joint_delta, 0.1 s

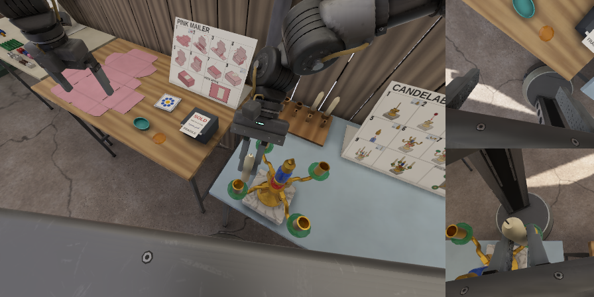R joints 120 8 -122 114 -28 52 -140, 313 -25 266, -63 14 -76, 21 98 0, 20. L joints -37 134 37 108 -71 29 140, 474 421 315, 0 0 -100, 0 -100 0, 110. Torso joints 712. Base. Camera 120 9 634, 54 7 -84, 12 -99 0

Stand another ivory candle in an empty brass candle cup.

R481483510504505473517480 L500501501500500500501500 B500500500
